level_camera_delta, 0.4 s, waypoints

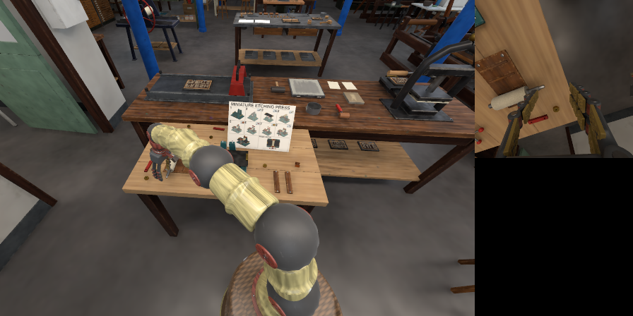R -383 769 583, -22 98 2, -38 -7 -92, 66. Base. Head -29 48. Camera 905, 0 75 66, 100 0 0

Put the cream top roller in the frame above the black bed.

R493515534506549501500 B500500500
